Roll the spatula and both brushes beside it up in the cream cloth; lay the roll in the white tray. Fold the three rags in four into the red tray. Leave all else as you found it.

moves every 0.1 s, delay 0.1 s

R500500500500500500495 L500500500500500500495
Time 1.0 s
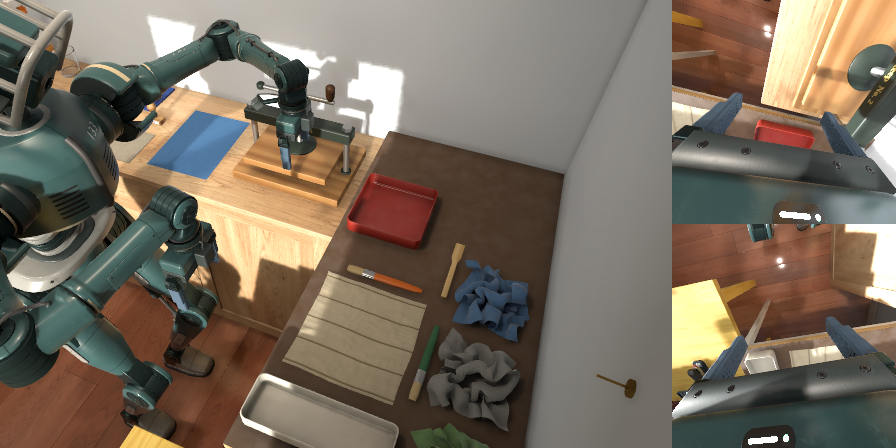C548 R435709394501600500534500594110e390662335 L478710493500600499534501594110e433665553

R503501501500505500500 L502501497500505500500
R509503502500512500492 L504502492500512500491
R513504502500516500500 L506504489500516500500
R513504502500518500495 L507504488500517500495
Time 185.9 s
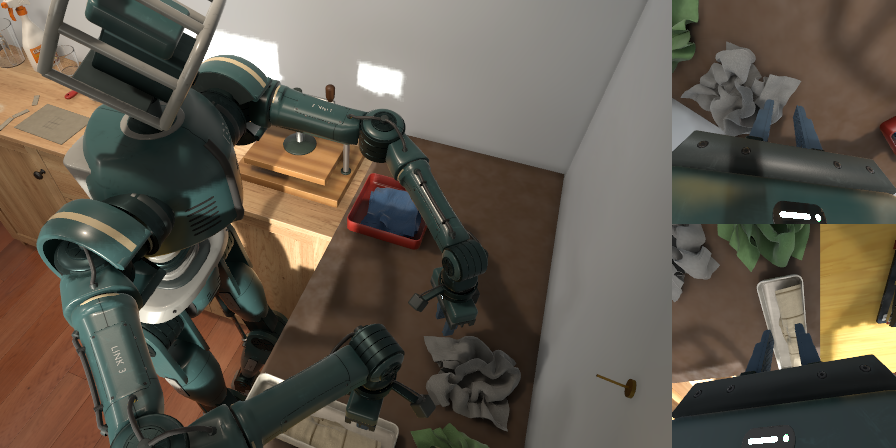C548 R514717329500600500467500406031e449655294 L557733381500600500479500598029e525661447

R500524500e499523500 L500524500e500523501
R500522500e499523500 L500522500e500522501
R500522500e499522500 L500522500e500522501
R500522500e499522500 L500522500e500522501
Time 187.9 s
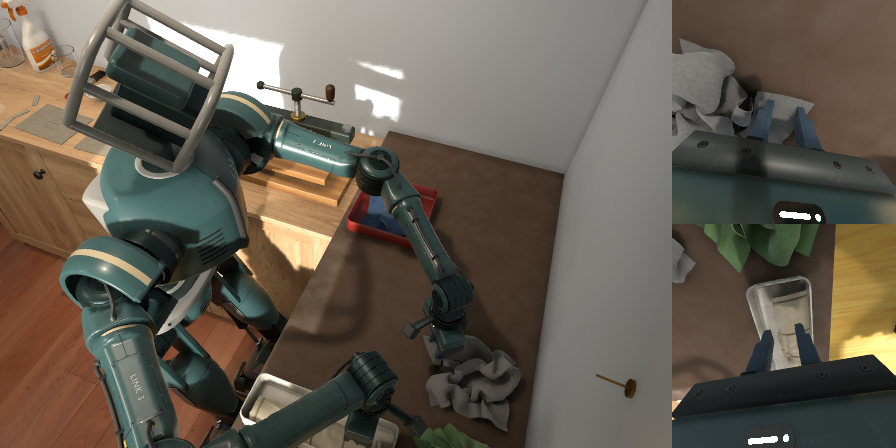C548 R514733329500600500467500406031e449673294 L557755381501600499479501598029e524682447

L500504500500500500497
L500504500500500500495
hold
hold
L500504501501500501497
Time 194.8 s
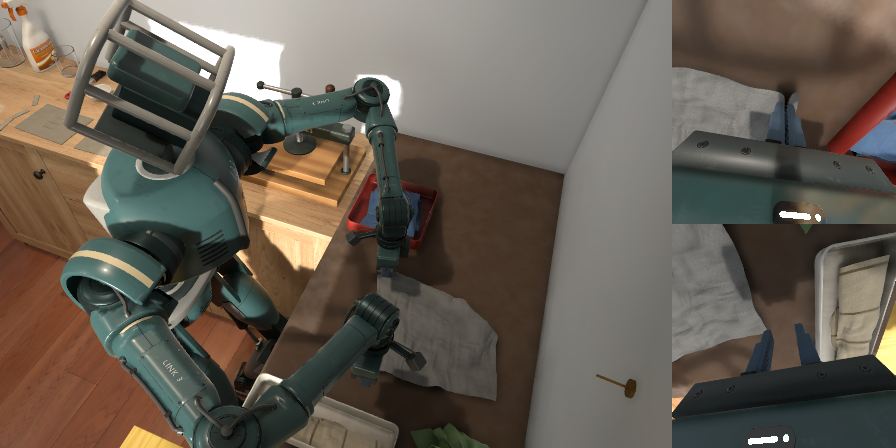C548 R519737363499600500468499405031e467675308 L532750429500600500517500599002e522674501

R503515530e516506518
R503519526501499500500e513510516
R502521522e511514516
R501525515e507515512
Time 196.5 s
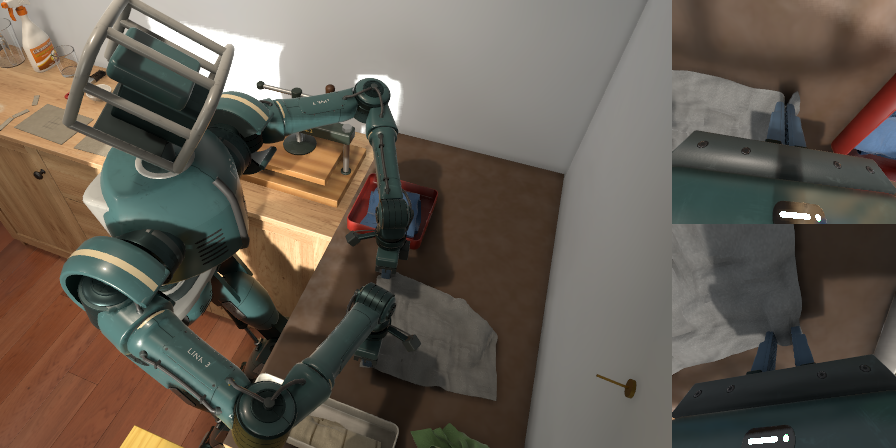C548 R521754376501600500470500405015e475684318 L532751428500600500521500598002e523675499

R499504499500500501495 L500500495500504500500
L500500495500504500500
L500500496500503500500
hold
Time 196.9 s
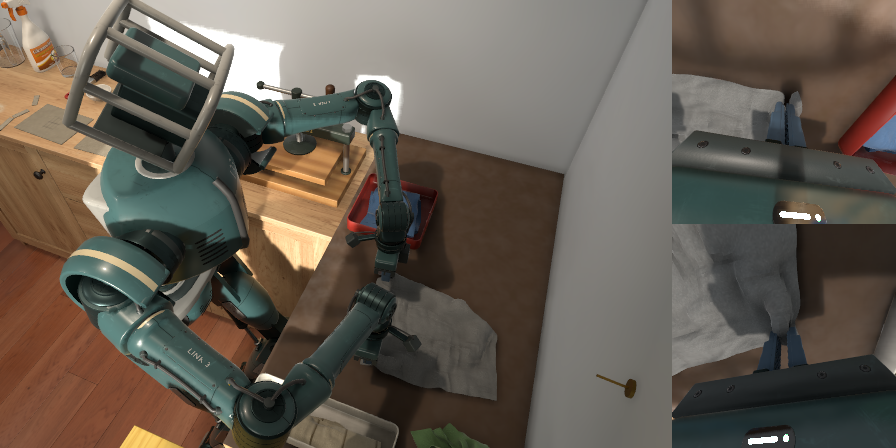C548 R521754376500600500470501405010e475685318 L532751426500600500526500596002e524675498

hold
R499504499500500500495
R499504499500500500495
hold
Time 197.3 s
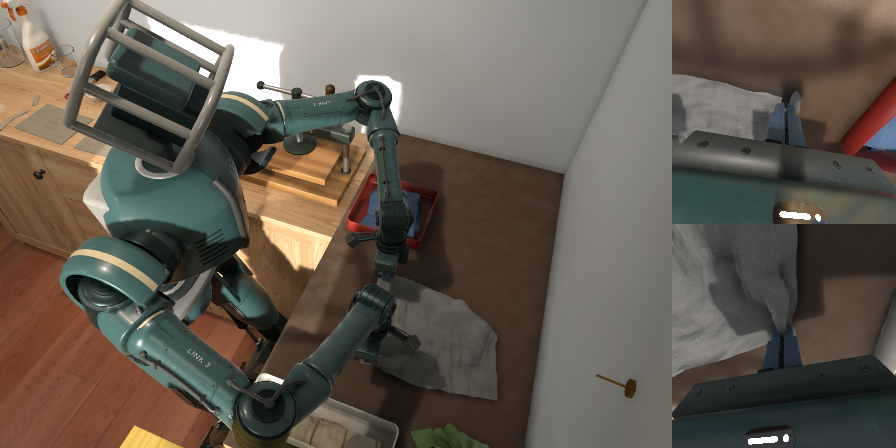C548 R521754376501600501470501405003e475685318 L532751426500600500526500596002e524675498

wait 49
R498496498 L501493499
R498487498 L501486499501501500500
R499479499 L500481499e501489500
R499476500e500492498 L499480499e500488501
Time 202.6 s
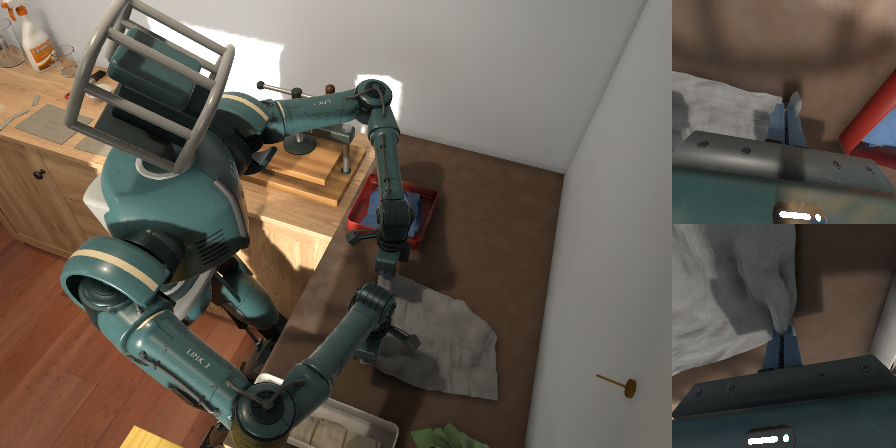C548 R520750375500600501470501405003e474682317 L532747426500600500527500596002e524672498

R498476499e500487498 L499480499e498489503
R497475499 L499478499500501501500e499490502
R497473499499501500500 L498476500e499490501
R497473500 L498476500e498488503
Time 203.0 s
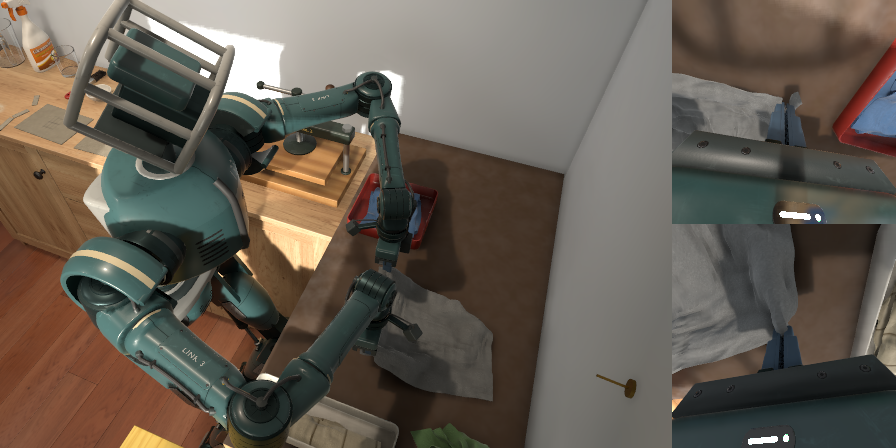C548 R519738375501600500469500405003e474676315 L531736425500600500528500596002e523668498

R496472501 L498475500
R495471500 L497474499500501500500
R495469500 L496472499
R494470500 L494472500
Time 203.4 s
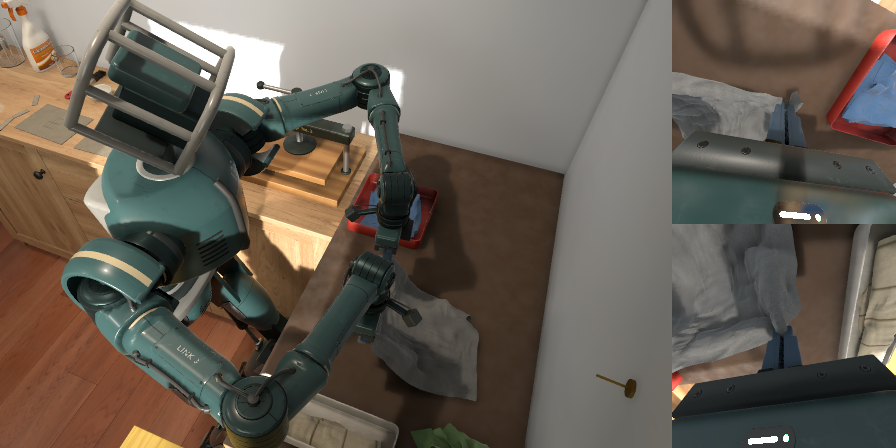C548 R517725375501600500469500405003e473670314 L530724425500600500529500596002e522663499

R493470501500501501500 L494472500
R492470501 L494472500500501500500
R491469501 L493471501
R490469501 L491471501
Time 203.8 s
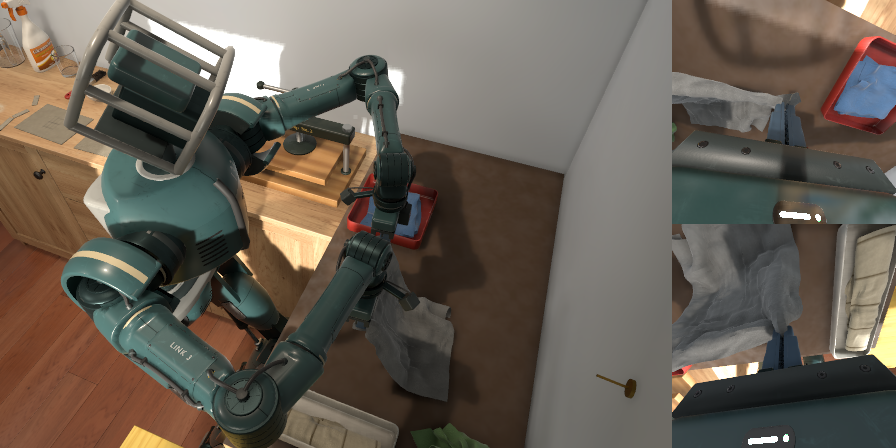C548 R514713376500600500468500405003e472663314 L528713425500600500530500595002e521658500

R488470502 L490472501
R487471503 L489472501500501501500e496483500
R486472503 L488473502e496484501
R485472503500501500500 L486473503500501500500
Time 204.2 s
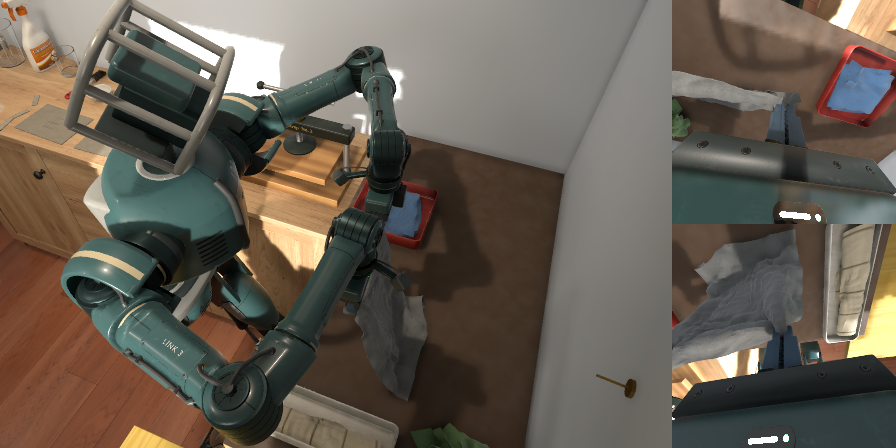C548 R509700377500600500468500405003e471656313 L524701426500600500530500595002e520651501

R483474503 L484475503500501500500
R481475504e492479500 L483476503500501500500
R480478504e490475500 L481479504501501500500
R479481505e491479500 L480482505501501500500
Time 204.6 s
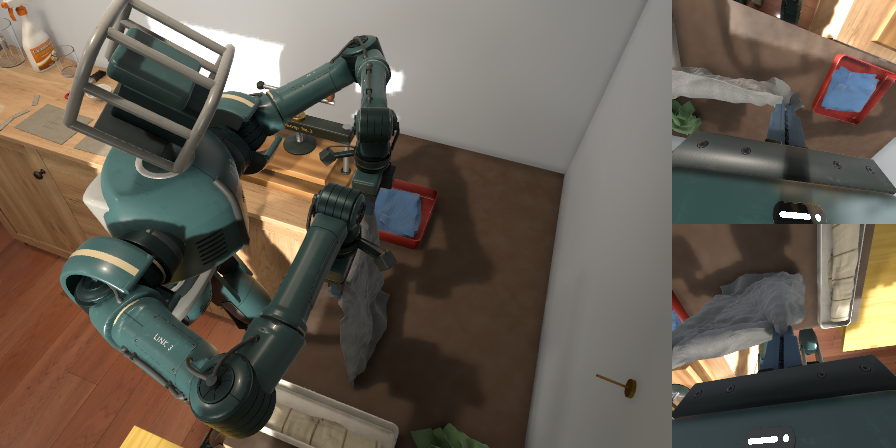C548 R501689379500600500467500405003e467648313 L517690427500600500532500595002e518647501

R477486506500501500500 L479486505500501500500
R478490506 L479489506
R479493506 L480493506500501501500
R481496505 L482496505
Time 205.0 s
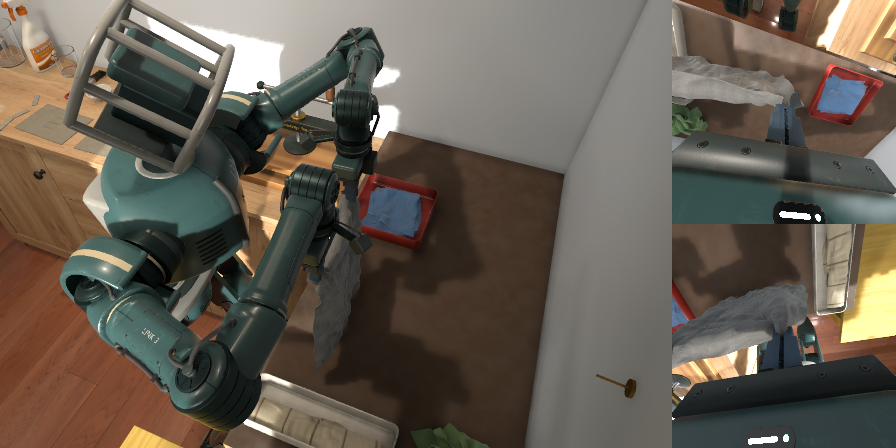C548 R490682382500600500467500406003e465643313 L506684430500600500533500594002e516643503

R488498503 L489499504
L496500501
hold
R501501500
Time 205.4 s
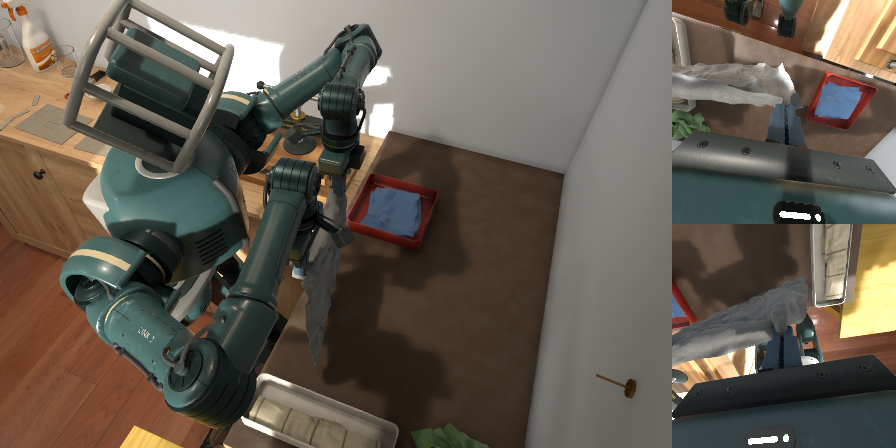C548 R487682383500600500467500406003e464642313 L503683431500600500533500594002e515643503

hold
hold
hold
hold
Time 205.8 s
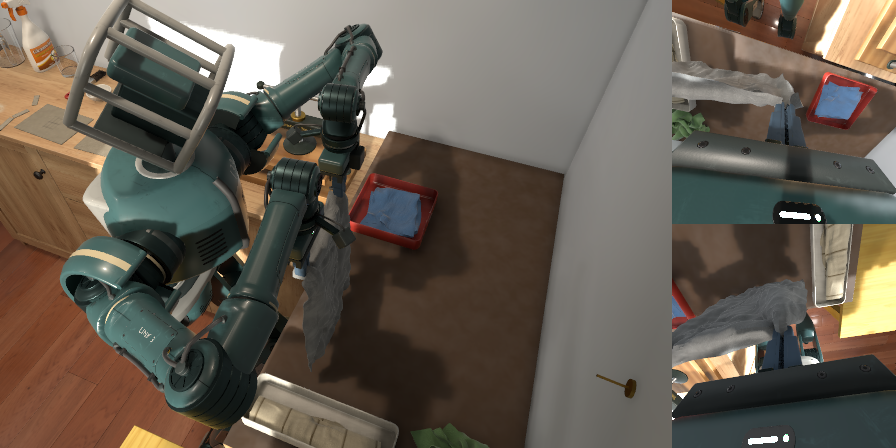C548 R487682383500600500467500406003e464642313 L503683431500600500533500594002e515643503

hold
hold
hold
hold
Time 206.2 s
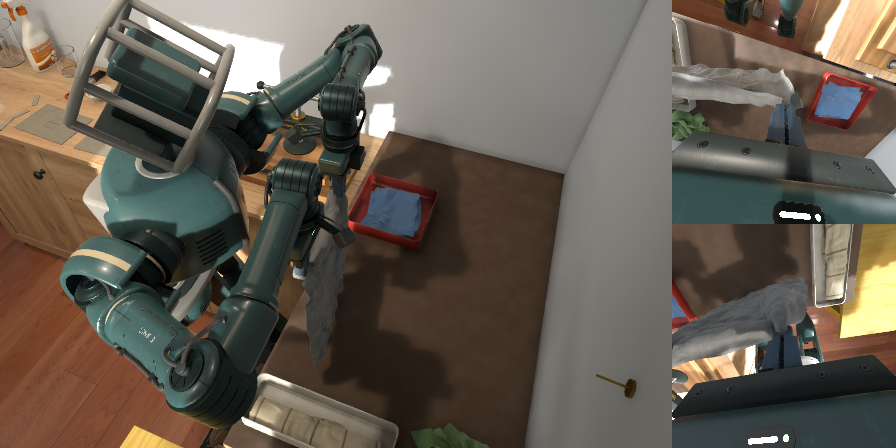C548 R487682383500600500467500406003e464642313 L503683431500600500533500594002e515643503

hold
hold
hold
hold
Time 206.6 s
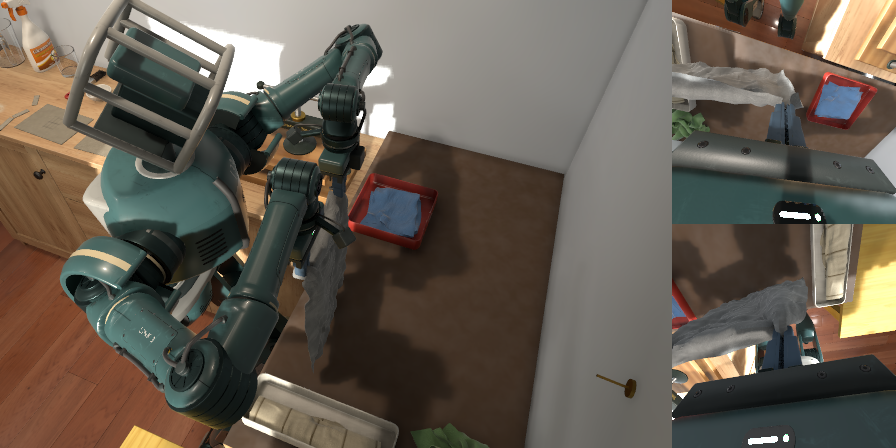C548 R487682383500600500467500406003e464642313 L503683431500600500533500594002e515643503

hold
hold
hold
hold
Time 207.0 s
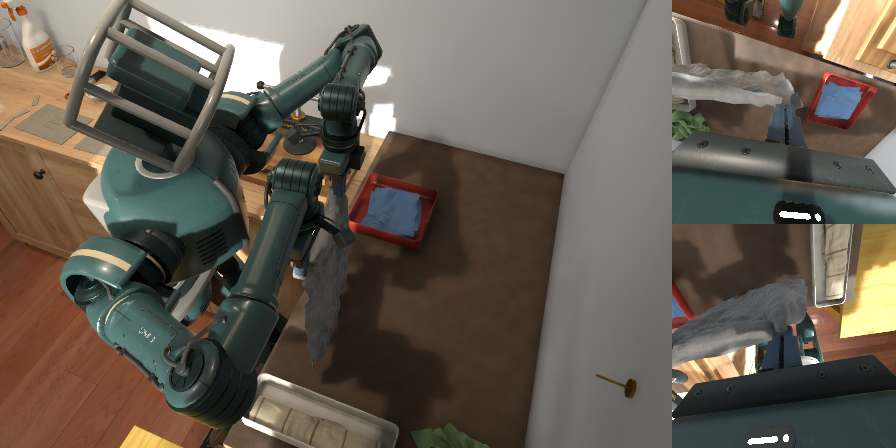C548 R487682383500600500467500406003e464642313 L503683431500600500533500594002e515643503

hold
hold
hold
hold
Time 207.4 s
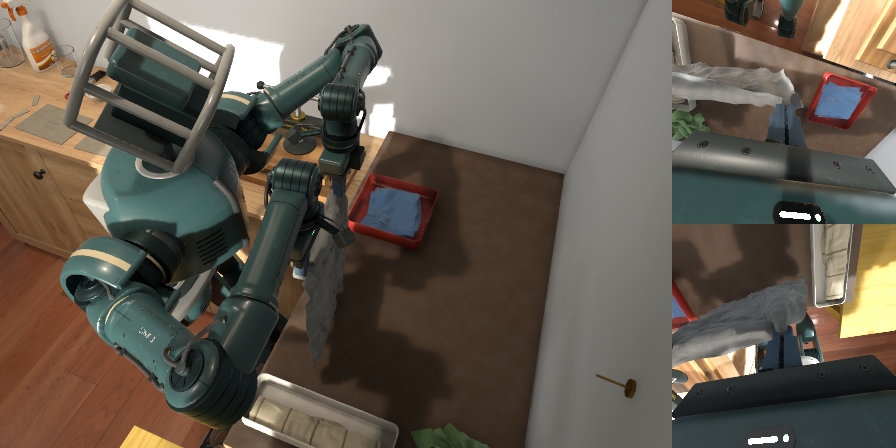C548 R487682383500600500467500406003e464642313 L503683431500600500533500594002e515643503

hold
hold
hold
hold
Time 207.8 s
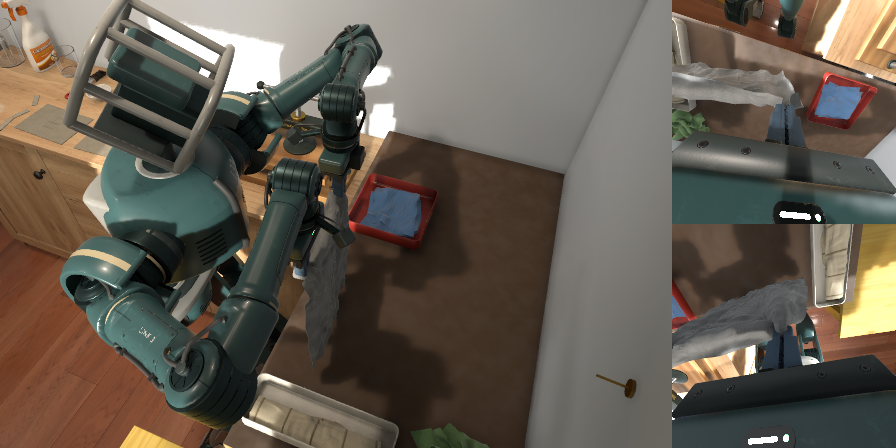C548 R487682383500600500467500406003e464642313 L503683431500600500533500594002e515643503

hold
R503505499500500501500 L504506499
R507511498500500502500 L507512498500500501500
R510515497 L510515497501500502500
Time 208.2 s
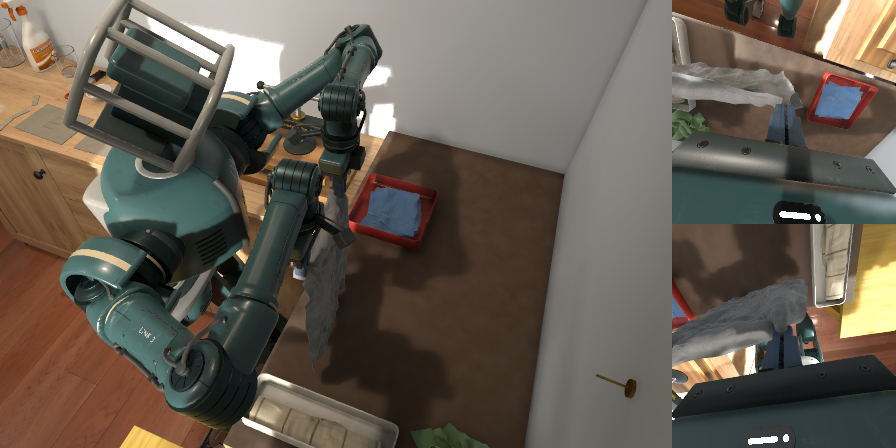C548 R489684382499600500467500406003e465644313 L505686431499600500533500594002e516645503

R511516497501500502500 L511515497
R511517497 L511516497500501501500
R511517497500500501500 L511517497500500502500
R511517497500500501500 L512518497501500502500
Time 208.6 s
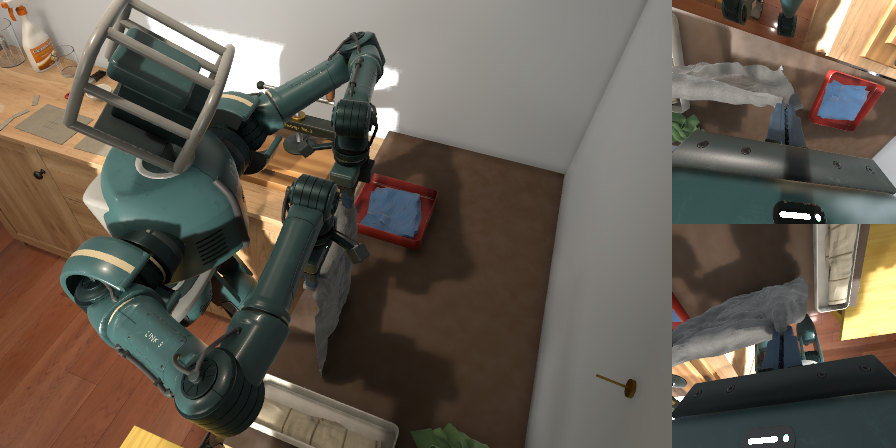C548 R493691381497600501467500406003e467649312 L509692429497600501534500594002e518649502

R512517496501500502500 L513517496e503505497
R513517496 L513517496500500501500
R513517496501500501500 L513517496500500502500
R513517497501500501500 L514517496
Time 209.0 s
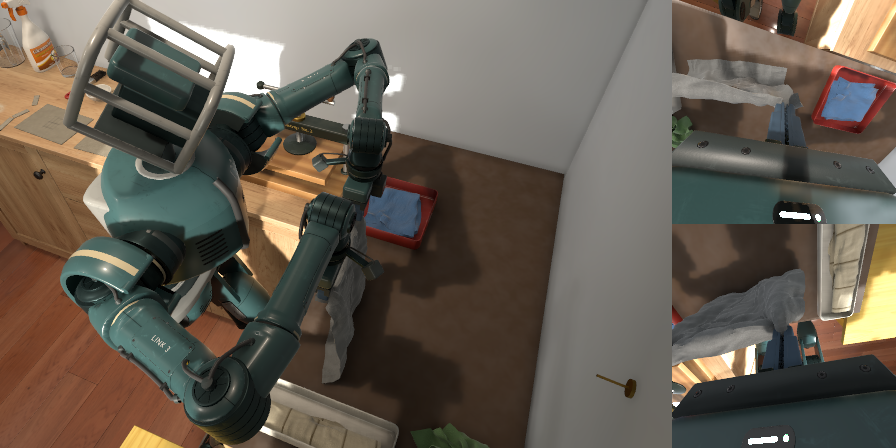C548 R499699379494600502467500406003e468654312 L515701428494600502534500594002e519652501

R514518496 L514517496501500501500
R515517496500500501500 L514517496501500501500
R515516496500500502500 L515517496500500501500
R515516496 L516516496500500501500
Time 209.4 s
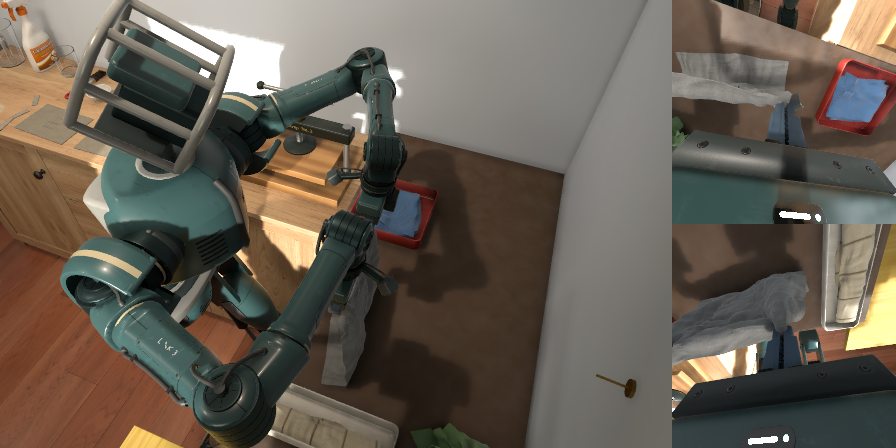C548 R505706377492600503467500406003e470659312 L521707426492600503534500594002e521656499

R515516496501500501500 L515516496
R516516496501500501500 L515516495500500501500
R516516496500500501500 L516515495501500502500
R516514496500500501500 L517515495
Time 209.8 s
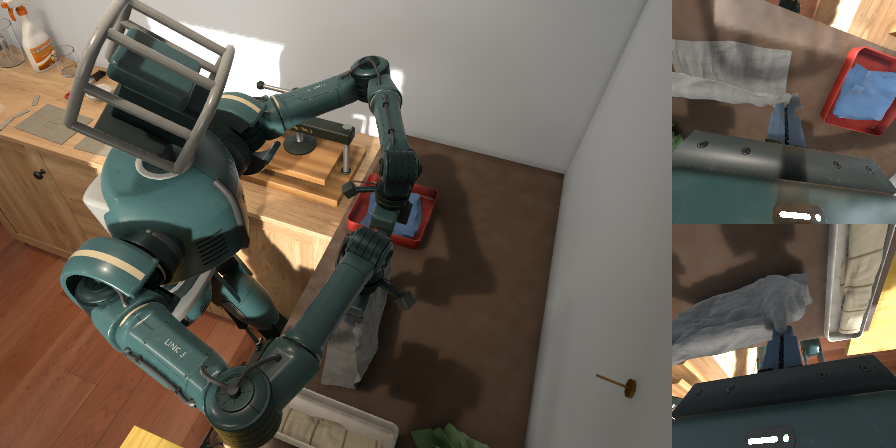C548 R511713375490599504467500406003e472663314 L527714424490599503533500594002e523660495

R516514495501500501500 L516514495500500501500
R517514495 L516513495500501501500
R517513495500500501500 L517513495e504504489
R517512495500500501500 L517512495500500501500e504504489
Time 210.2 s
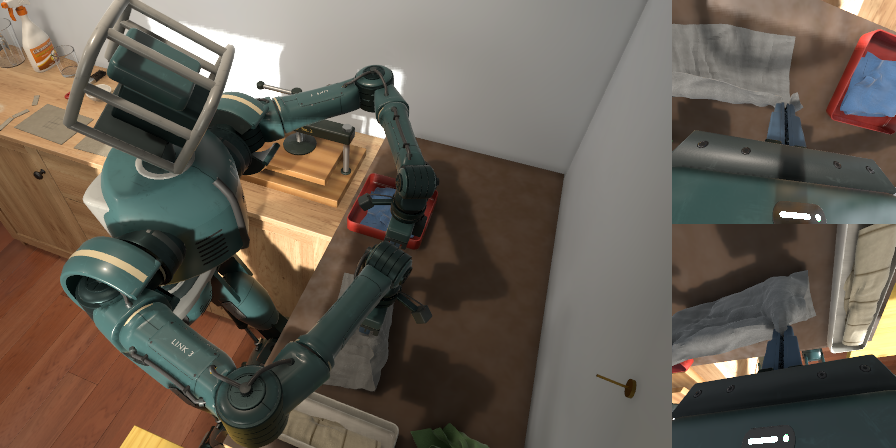C548 R520720373488599504467500406003e474666316 L536721421488599504534500594002e525662491

R517511495500500501500 L516511495e504504488
R517511495501500501500 L516510495500500501500
R516510495501500501500 L517510495501500501500
R516509495 L516509495501500501500
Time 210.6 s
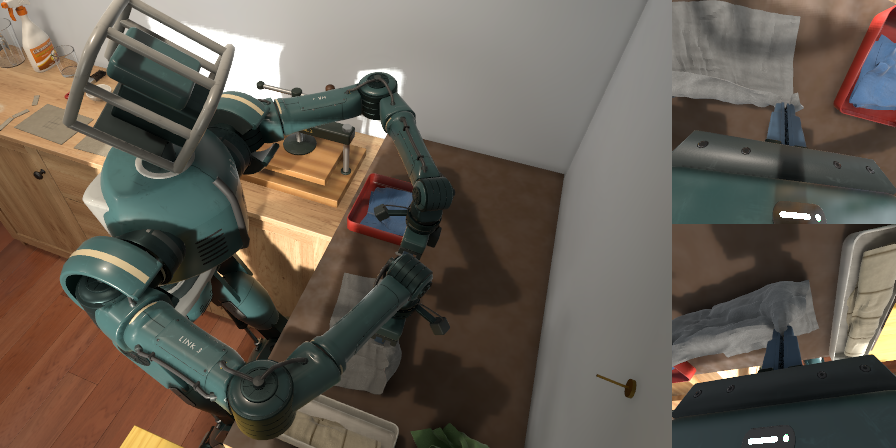C548 R526724371486599505467500406003e477669319 L542725419486599505534500594002e527665487

R516508495500500501500 L515508494500500501500
R516507495 L515507495
R516507495 L516507495500500501500
R515506495500500500500 L515506495
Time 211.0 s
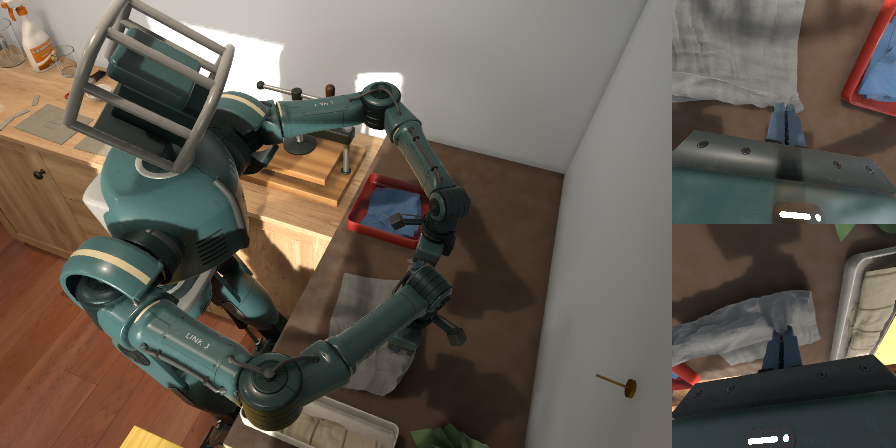C548 R534728368484599506467500406003e480671324 L550729417484599505533500594002e528667481

R513505496500500501500 L513505495
R507503498 L507503497
R502501499
L500499500
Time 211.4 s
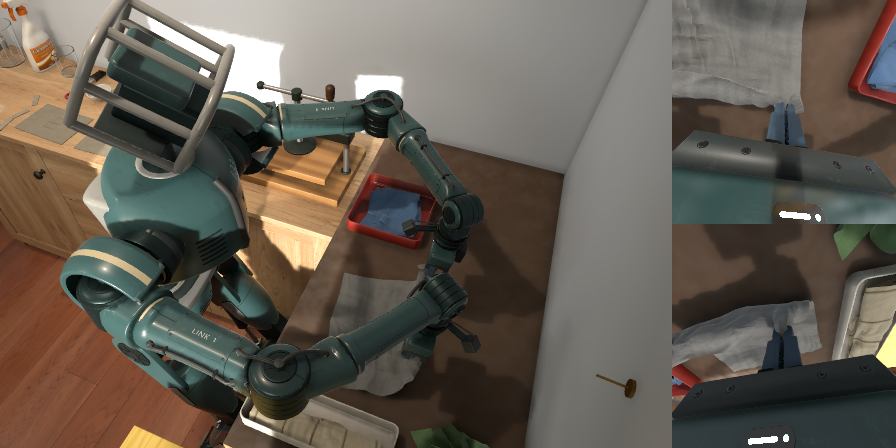C548 R537730367483598506467500406003e481672327 L553731415484599506533500594002e528668478

hold
hold
hold
R496499500500500499500 L494500501
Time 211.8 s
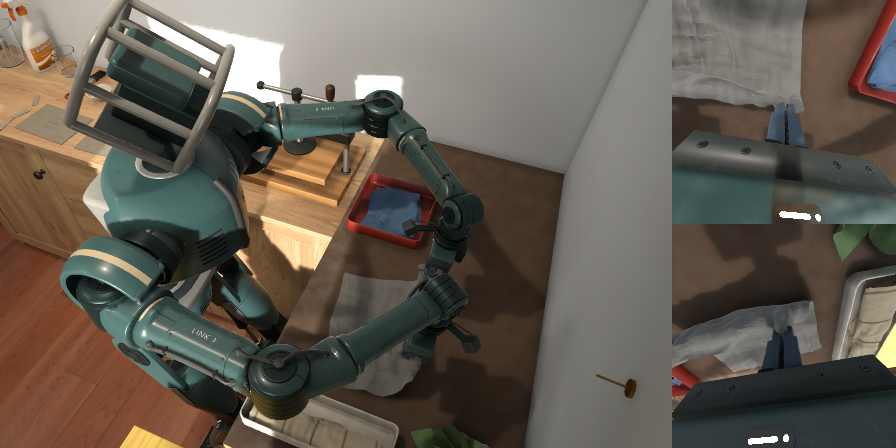C548 R537730367483598506467500406003e481672326 L553731415484599505533500594002e528668478

R491498500500499498500 L488499501500499499500
R489498500500499498500 L484499501500499498500
R488500500500499498500 L483499501499499498500e498496511
R487501501499499498500 L483501501499499498500e498496510
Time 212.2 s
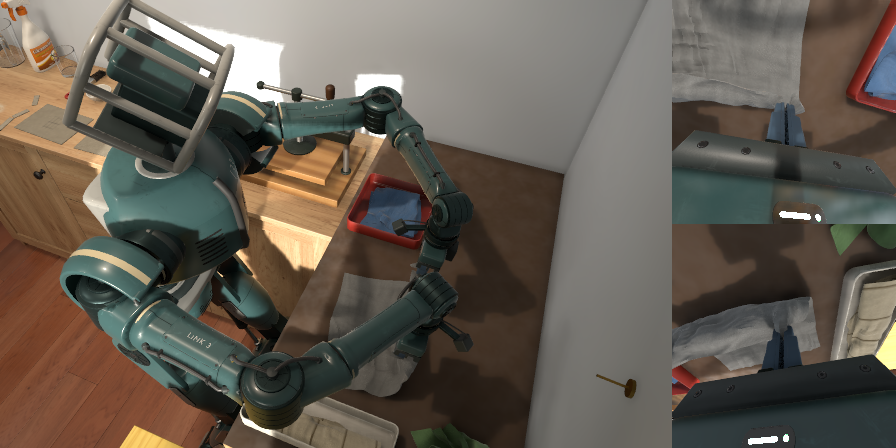C548 R533729367487599505468501405003e478671322 L547730416486599505532500595002e528667482

R486501500499499498500 L482501502500499498500e498496509
R486501501500498498500 L481502502500499498500
R485502500500498498500 L481502502499498498500
R484504501499499498500 L481504502499498498500
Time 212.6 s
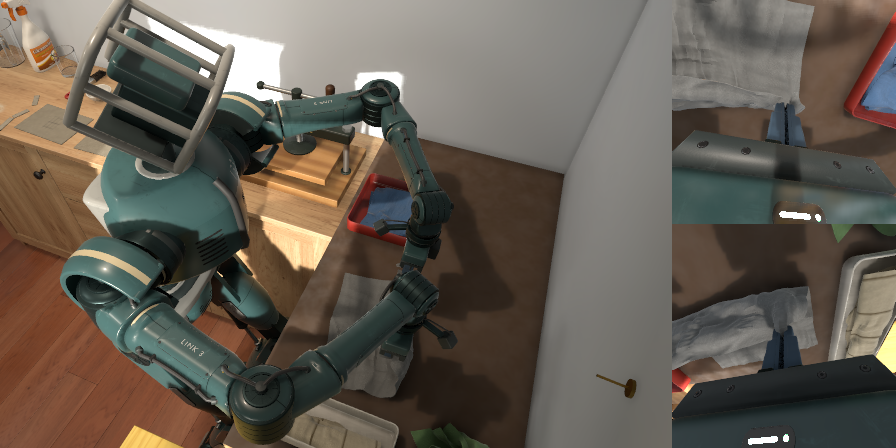C548 R527730367490599504470501405003e475671317 L539731417490599504530500595002e527666487

R484505501499499498500 L481505502499499497500
R484505501499498498500 L481506502499499497500
R483506501500498498500 L480506502499499498500
R483507502500499497500 L481507503500498498500
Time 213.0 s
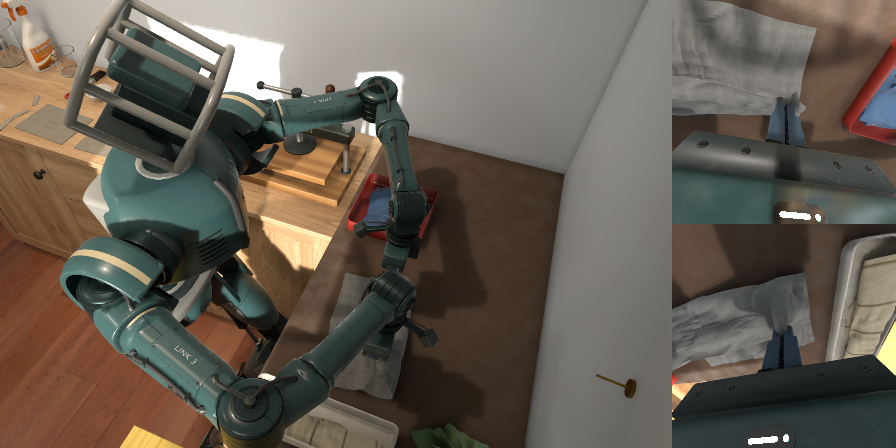C548 R520732368493600502472501404003e472672312 L530733418494600502528500596002e526667490

R483508502499499497500 L481508503500498497500
R483508502499498498500 L481509502499499497500
R484509501500498498500 L482509502499499498500
R484510501500498498500e495500492 L483510502499498498500e500501500
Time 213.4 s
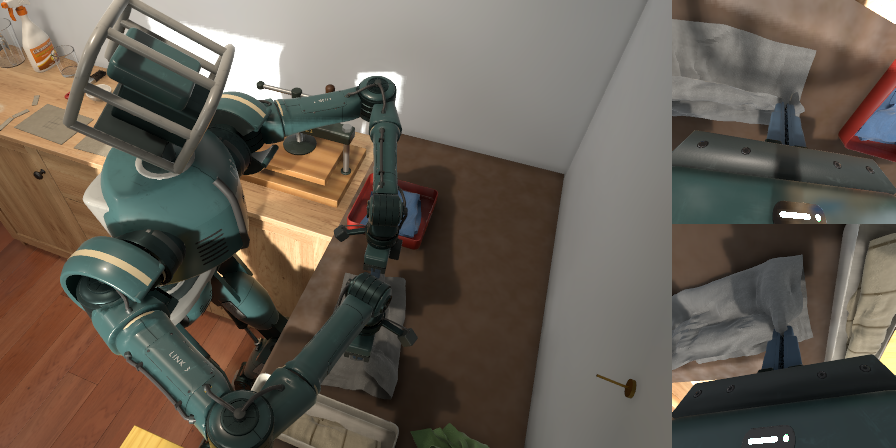C548 R512736369498600501475501403003e468673309 L521738419498600501525500597002e526668492

R484511501499499497500 L483511502499498497500
R485511502499499497500 L484512502499499497500
R485513502499498498500 L484513502499499497500
R487513502499498497500 L485514502500498497500
